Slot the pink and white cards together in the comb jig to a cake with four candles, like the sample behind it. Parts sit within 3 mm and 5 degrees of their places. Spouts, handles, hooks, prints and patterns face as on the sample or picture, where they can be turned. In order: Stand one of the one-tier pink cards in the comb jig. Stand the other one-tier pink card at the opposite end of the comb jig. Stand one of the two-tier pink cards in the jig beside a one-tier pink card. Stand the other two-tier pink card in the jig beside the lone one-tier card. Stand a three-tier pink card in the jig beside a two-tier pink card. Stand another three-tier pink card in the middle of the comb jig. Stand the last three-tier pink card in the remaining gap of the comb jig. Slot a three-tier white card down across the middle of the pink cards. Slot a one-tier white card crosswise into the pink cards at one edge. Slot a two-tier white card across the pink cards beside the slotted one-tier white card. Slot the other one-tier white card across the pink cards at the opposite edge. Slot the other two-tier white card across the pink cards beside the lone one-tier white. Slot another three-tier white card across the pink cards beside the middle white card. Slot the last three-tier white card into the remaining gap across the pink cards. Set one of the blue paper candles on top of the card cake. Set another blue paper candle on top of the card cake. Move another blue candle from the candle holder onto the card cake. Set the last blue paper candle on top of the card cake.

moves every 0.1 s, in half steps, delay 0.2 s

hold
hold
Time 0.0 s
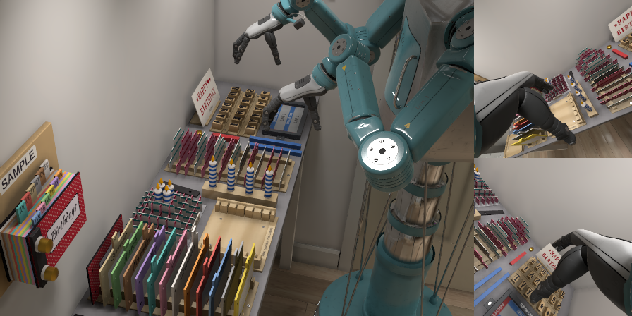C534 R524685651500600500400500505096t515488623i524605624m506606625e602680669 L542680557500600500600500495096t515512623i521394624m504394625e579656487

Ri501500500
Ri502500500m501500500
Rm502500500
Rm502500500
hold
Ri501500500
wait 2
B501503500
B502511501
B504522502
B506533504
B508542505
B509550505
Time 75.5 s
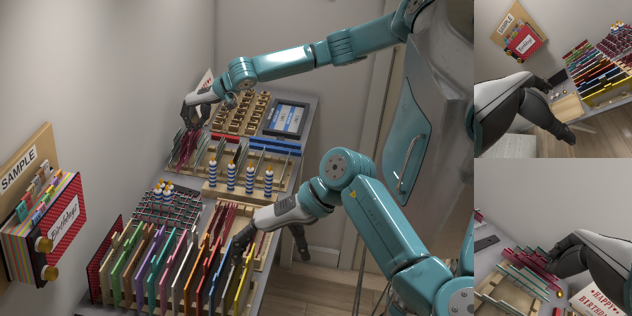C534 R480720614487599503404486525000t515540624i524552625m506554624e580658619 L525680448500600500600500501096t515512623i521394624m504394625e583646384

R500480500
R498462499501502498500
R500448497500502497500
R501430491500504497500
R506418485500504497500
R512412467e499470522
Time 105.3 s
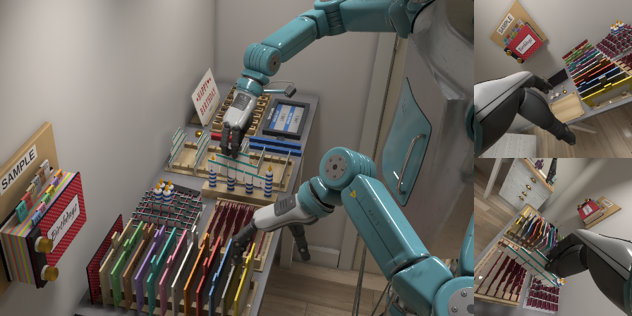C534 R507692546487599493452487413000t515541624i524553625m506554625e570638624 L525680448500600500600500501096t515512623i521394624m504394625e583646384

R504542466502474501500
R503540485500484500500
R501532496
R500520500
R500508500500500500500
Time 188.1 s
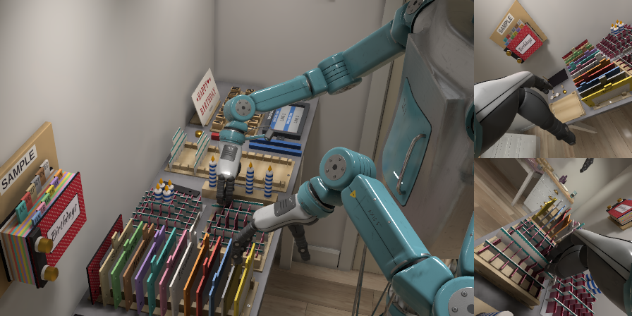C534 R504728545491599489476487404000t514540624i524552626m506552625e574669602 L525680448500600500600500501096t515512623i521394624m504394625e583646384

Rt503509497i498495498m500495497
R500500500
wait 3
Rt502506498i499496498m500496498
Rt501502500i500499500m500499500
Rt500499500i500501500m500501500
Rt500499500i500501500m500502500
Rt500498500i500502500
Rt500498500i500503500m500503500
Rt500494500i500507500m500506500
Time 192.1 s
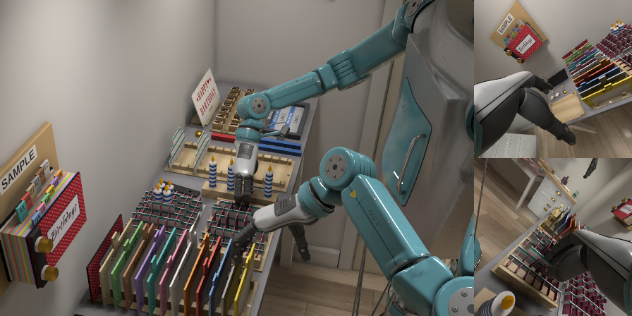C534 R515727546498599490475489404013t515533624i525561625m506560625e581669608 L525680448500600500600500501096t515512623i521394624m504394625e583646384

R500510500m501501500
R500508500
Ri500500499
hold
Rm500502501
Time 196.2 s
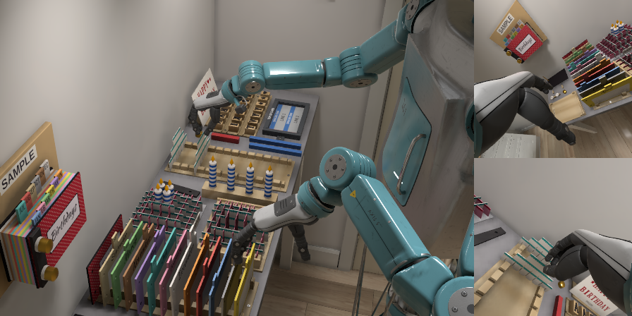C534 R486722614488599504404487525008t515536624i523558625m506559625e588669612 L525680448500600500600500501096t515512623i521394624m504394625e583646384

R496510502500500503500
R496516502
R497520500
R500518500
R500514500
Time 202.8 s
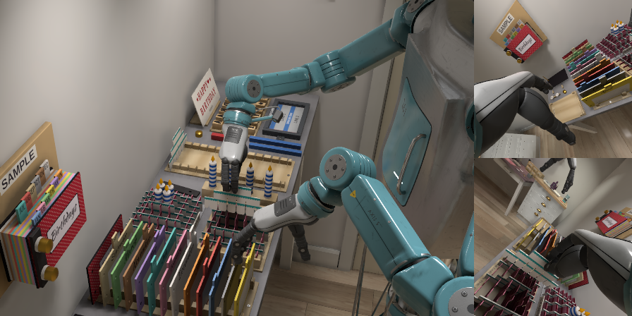C534 R507704528497599486471485405000t516540624i524552626m507553625e570667600 L525680448500600500600500501096t515512623i521394624m504394625e583646384

hold
hold
R500502500
R500506500
R501508498499500502500
R501510498
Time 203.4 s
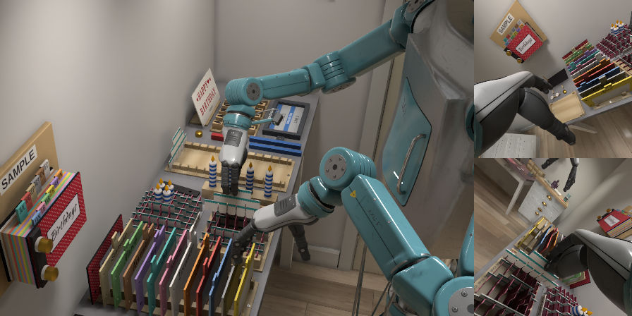C534 R507706528497599486471486405000t516540624i524552626m507553625e570667600 L525680448500600500600500501096t515512623i521394624m504394625e583646384

R500510500
R500510500
R500510500
R500512500
R500512500
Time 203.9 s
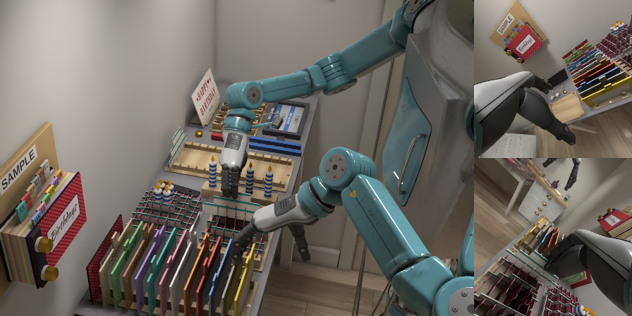C534 R507708527496599485471485405000t516540624i524552626m507553625e571668599 L525680448500600500600500501096t515512623i521394624m504394625e583646384

R502512501
R500512500
R500512500
R500512500
R500512500
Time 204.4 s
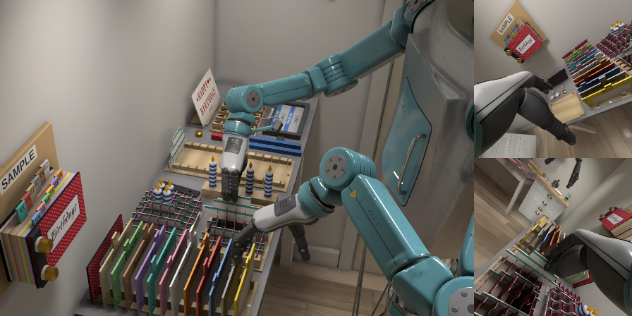C534 R507711527496599486471485405000t516540624i524552626m507553625e571669599 L525680448500600500600500501096t515512623i521394624m504394625e583646384

R500512500
R500512500
R500512500
R501510498
R501508498
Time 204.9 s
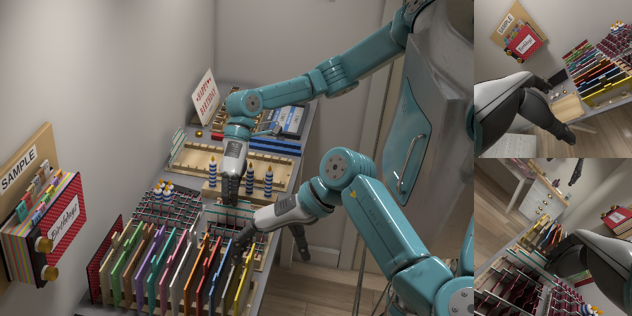C534 R507714527496599486471485405000t516540624i524552626m507553625e572669598 L525680448500600500600500501096t515512623i521394624m504394625e583646384

hold
R500502500
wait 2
R500504500
R500508500
R500510500
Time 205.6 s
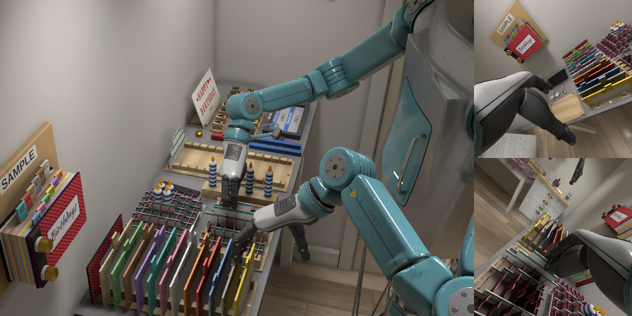C534 R507716527496599486471485405000t516540624i524552626m507553625e572670598 L525680448500600500600500501096t515512623i521394624m504394625e583646384

R499510502
R500512500
R500512500
R500512500
R500510500
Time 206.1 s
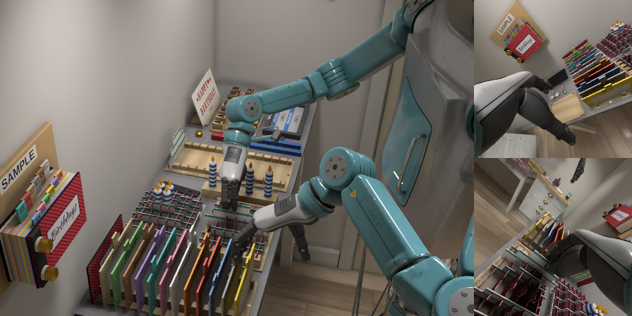C534 R507717527496599485471485405000t516540624i524552626m507553625e572670597 L525680448500600500600500501096t515512623i521394624m504394625e583646384

R500512500
R500512500
R500512500
R500510500
R500510500
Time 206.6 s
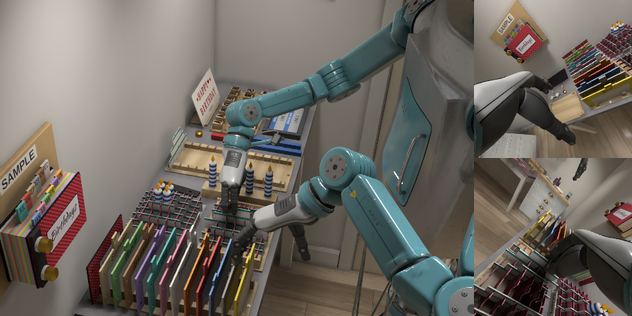C534 R507721527496599486471485405000t516540624i524552626m507553625e573671596 L525680448500600500600500501096t515512623i521394624m504394625e583646384

R500510500
R500510500
hold
hold
hold
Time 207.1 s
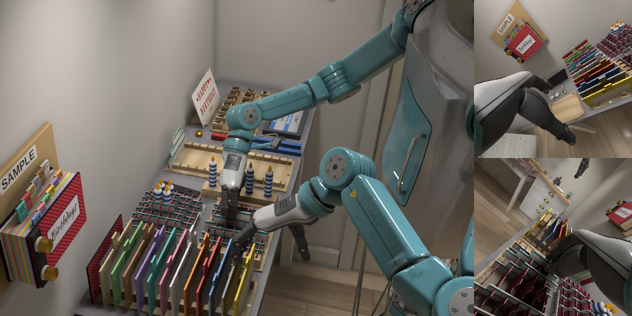C534 R507723527496599485471485405000t516540624i524552625m507553625e573672595 L525680448500600500600500501096t515512623i521394624m504394625e583646384

Rt501505498i499498499m499498499
Rt500501500i500500501m500499500
Rt500499500i500501500m500501500
Rt500499500i500502500m500502500
Rt500498500i500503499m500503500
Rt500497499i501506500m500504500
Rt500494500i501510499m500506501
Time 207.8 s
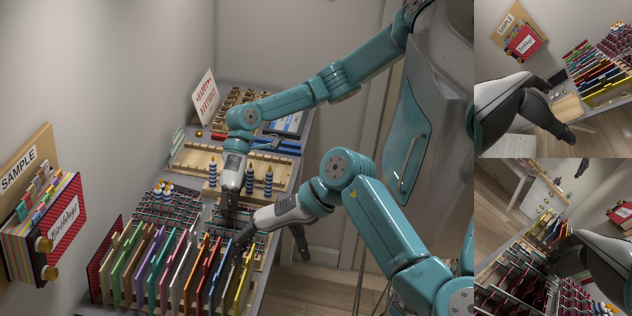C534 R507723527496599485471485405000t516539624i524552626m507554625e573672595 L525680448500600500600500501096t515512623i521394624m504394625e583646384

Rt500496500i500510498m500504500
Ri500508499
R500500500i500501500m500502500
Ri500498501m500502501
Rm500502501
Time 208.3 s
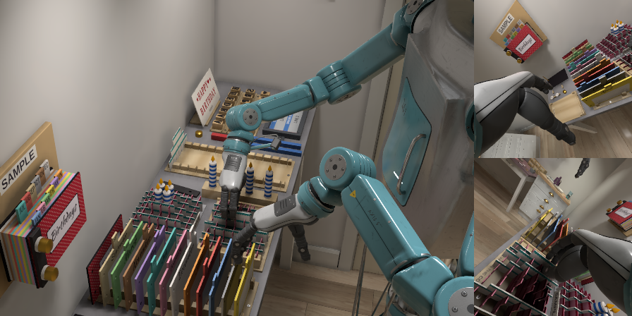C534 R507723528496599486471485405013t515533624i524563624m507559624e573672595 L525680448500600500600500501096t515512623i521394624m504394625e583646384

hold
Rm499500500
Rm500499500
R500498500
R500492500
R500482500500498500500
R499474494500496500500
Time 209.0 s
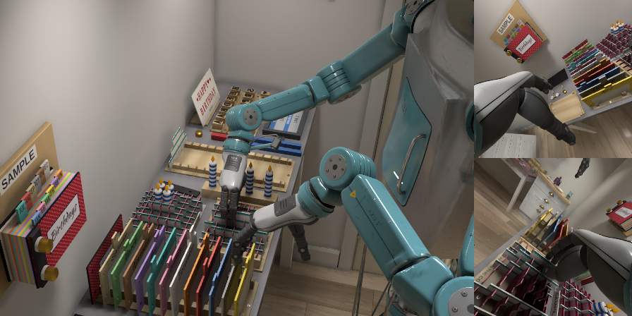C534 R507723527496599486471485405013t515533624i524561625m506561625e573672595 L525680448500600500600500501096t515512623i521394624m504394625e583646384

R496472488497494500500
R496482485
R496494485500498500500
R498500489
hold
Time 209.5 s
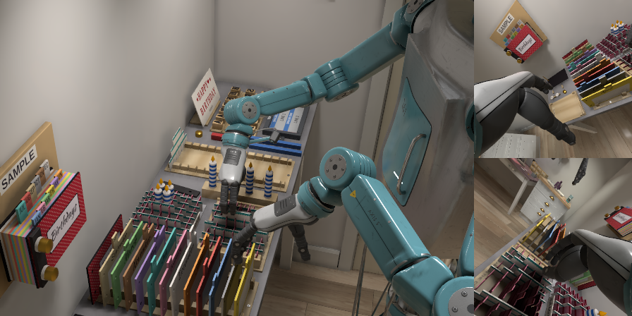C534 R507718526496599484474484405013t515533624i524561625m507561625e571670595 L525680448500600500600500501096t515512623i521394624m504394625e583646384

hold
hold
R500502500
R500506500
R500510500
R500512500
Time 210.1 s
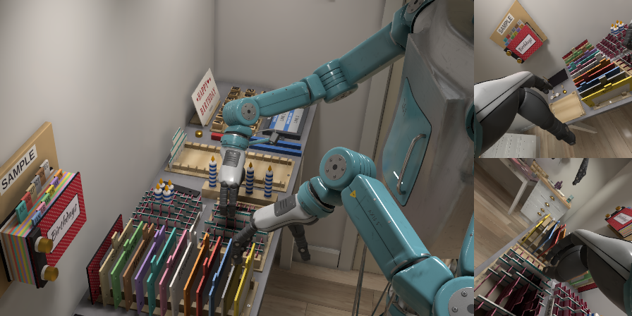C534 R507718524497599485475484405013t515533624i524561625m507561625e570670594 L525680448500600500600500501096t515512623i521394624m504394625e583646384

R500512500
R500512500
R500512500
R500514500
R500514500t499499500
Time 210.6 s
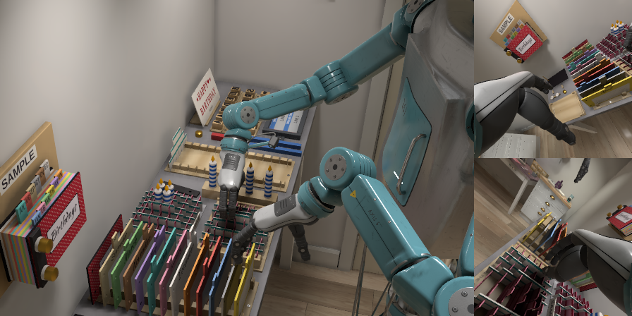C534 R506720524497599485475484405012t515533624i524561625m507561625e571671594 L525680448500600500600500501096t515512623i521394624m504394625e583646384

R500512500t499499501
R500510500
hold
Rt499498500
hold
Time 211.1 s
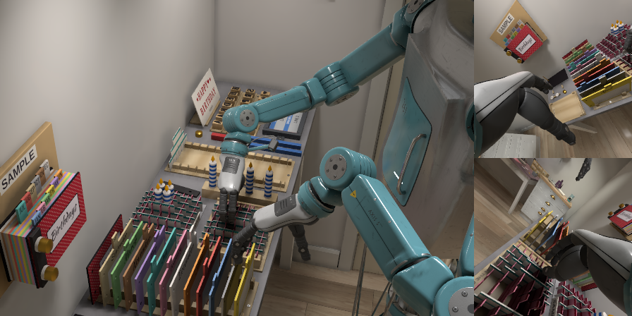C534 R506722524497599485475484405012t515533625i524561625m507561625e571671593 L525680448500600500600500501096t515512623i521394624m504394625e583646384

hold
R500496500t499499500i500498500m500498500
R500486500t500502500i500499500
R498468503499508502500t501507498i499498499m500497498
R497456510498516503500t501510497i499496499m499496498
R494450525497524505500t500500501i500499501m500500501
R486450544497530505500t500497501i500502501m500501501
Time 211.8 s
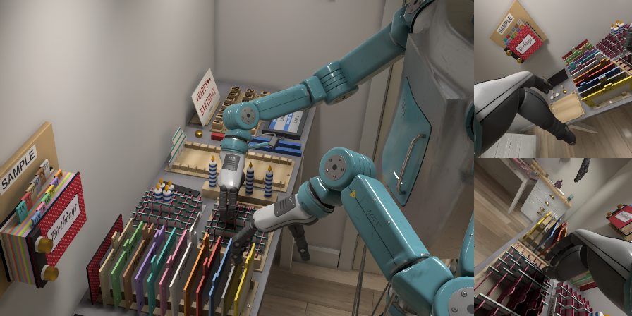C534 R506719524496599485473484405008t515535624i524559625m507558625e571671594 L525680448500600500600500501096t515512623i521394624m504394625e583646384

R479464564497534505500t500501500i500499500m500499500
R476480579497534505500t500498501i501500500m500501500
R471492585495536507500
R470498587495536507500
R473502586498536506500
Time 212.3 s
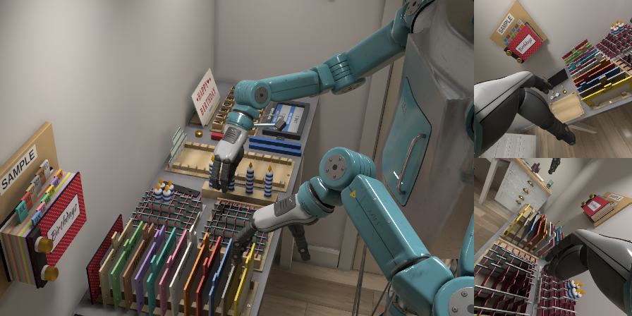C534 R502709537487598484449480416004t516538624i523558625m506557625e578669605 L525680448500600500600500501096t515512623i521394624m504394625e583646384

R473502586498536506500
R471500585497536508500
R471500585497536508500
R471502585498536506500
R471502585497536505500
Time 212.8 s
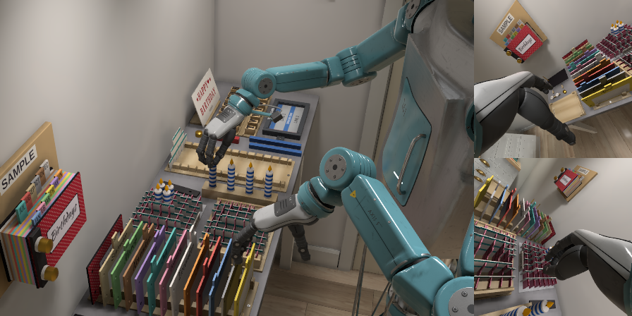C534 R494709560477596487426474438008t515535625i524558625m506559625e587668613 L525680448500600500600500501096t515512623i521394624m504394625e583646384

R471500585495536507500
R471500585497536508500
R472502583498536506500
R472504583498536506500
R470506584498538506500
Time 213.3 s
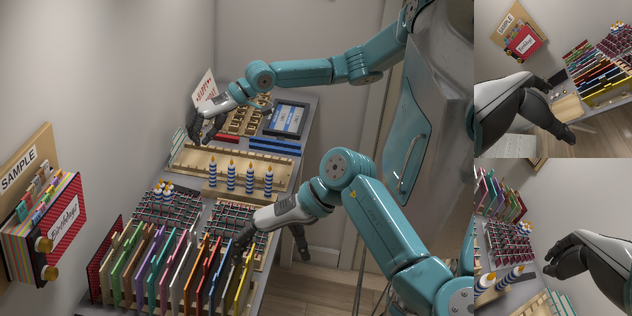C534 R487709581469595492413468463008t515535625i524558625m506559625e592669614 L525680448500600500600500501096t515512623i521394624m504394625e583646384

R468508583498538506500
R465514580497536508500
R463522577497536508500
R462530567498534506500
R464538553499532504500
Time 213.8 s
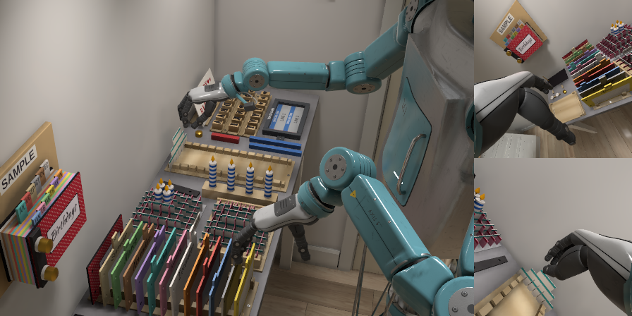C534 R478711606462592502408462497008t515535625i524558625m506559625e590672609 L525680448500600500600500501096t515512623i521394624m504394625e583646384

R470542532499524504500
R478540514499518504500
R488532504
R497524500500504500500
hold
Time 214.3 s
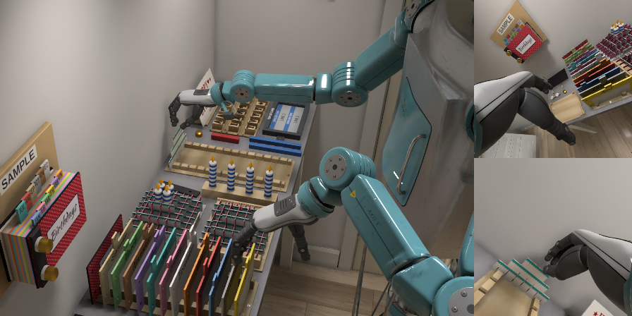C534 R470719618460591509411459520008t515535625i524558625m506559625e581675598 L525680448500600500600500501096t515512623i521394624m504394625e583646384

hold
R498500499
hold
hold
R502502501500500503500
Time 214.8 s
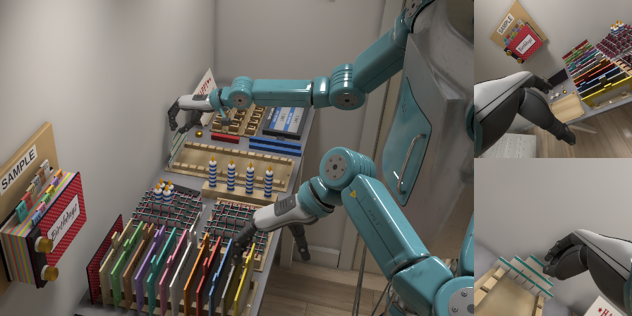C534 R469723618459591510412458523008t515535625i524558625m506559625e579675596 L525680448500600500600500501096t515512623i521394624m504394625e583646384

R500504503503500507500
R500506503503500510500
R499508502501500508500
R500516500501500506500
R500520500
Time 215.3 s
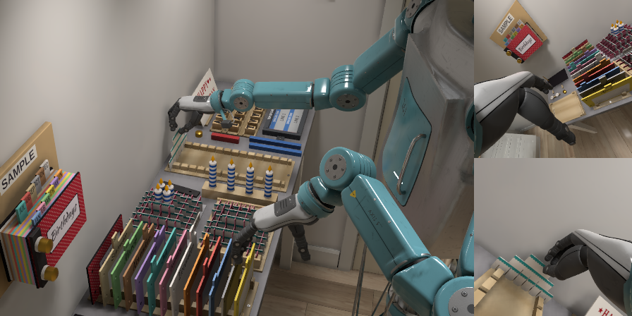C534 R469724619456589511414454522008t515535625i524558625m506559625e580676595 L525680448500600500600500501096t515512623i521394624m504394625e583646384

R500514500499500494500
R502506501498500489500
R504502501496500482500
R504500498495500479500
R501496498493500478500
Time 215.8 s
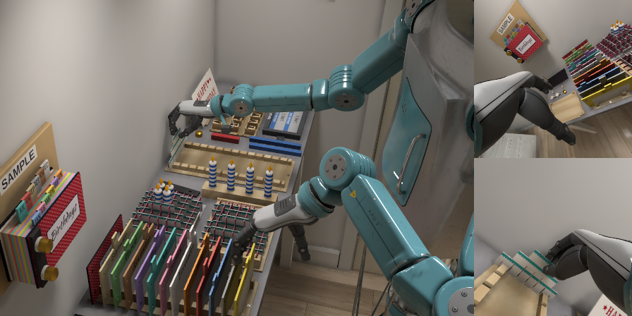C534 R469727619457590511413456522008t515535625i524558625m506559625e579675595 L525680448500600500600500501096t515512623i521394624m504394625e583646384

R503498500495500479500
R503500500496500485500
R503500500497500490500
R500500500499500494500
hold
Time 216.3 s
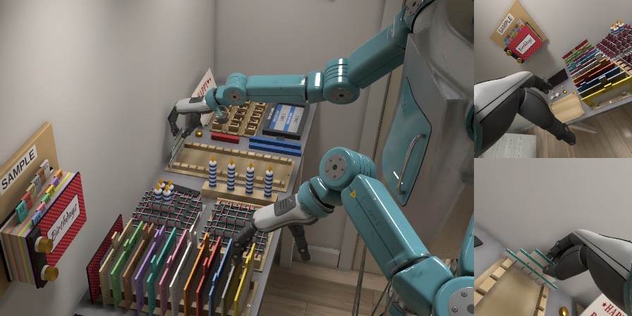C534 R470727618473596507407472524008t515535625i524558625m506559625e575672598 L525680448500600500600500501096t515512623i521394624m504394625e583646384

hold
Rt500504500i500497500m500498500
Rt500506500i500495500m500496500
Rt500506500i499494500m500495500
Rt500505500i499494500m500495500
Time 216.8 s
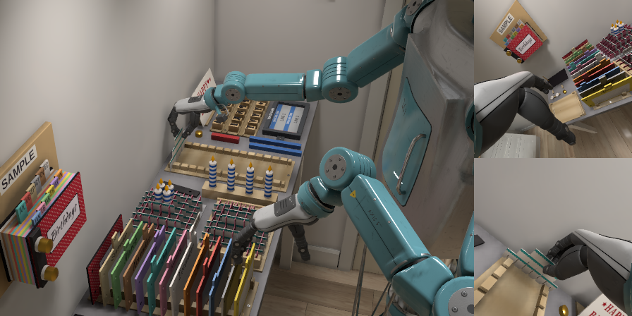C534 R471727618476597506406475524007t515536625i524558626m506558625e574671598 L525680448500600500600500501096t515512623i521394624m504394625e583646384

Rt500502499i500499499m500495500
Rt500506498i499498499m500499499
Rt501510496i499497498m500498498
Rt501512495i499495498
Rt501511496m499496498
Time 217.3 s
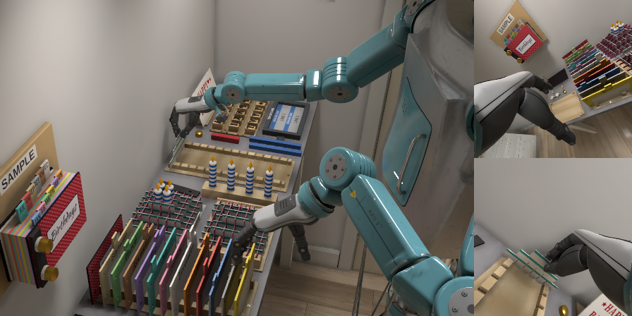C534 R471727618476597506406475524000t515539625i524553626m507553626e574671598 L525680448500600500600500501096t515512623i521394624m504394625e583646384

Ri499494498
R500496500
R500490500
R502480501
R500472500
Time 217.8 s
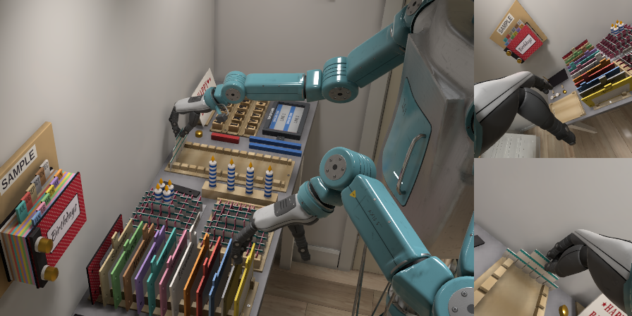C534 R471727618476597506406475524000t515541624i524553626m506554625e575671598 L525680448500600500600500501096t515512623i521394624m504394625e583646384

R500472500
R500478500
R500488500
hold
hold
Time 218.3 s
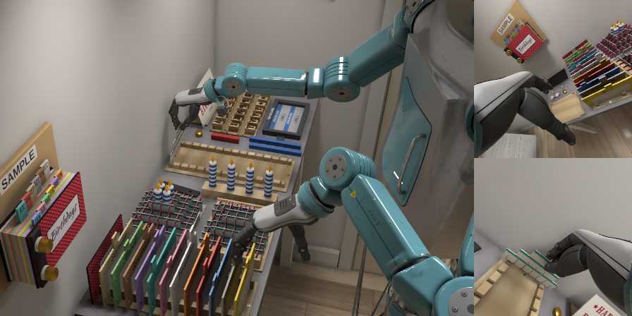C534 R471721618475597506406475524000t515541624i524553626m506554625e576672599 L525680448500600500600500501096t515512623i521394624m504394625e583646384

R503492500500498500500
R503480500500494500500
R506466499500486500500
R507452497501480498500
R512436494501474498500
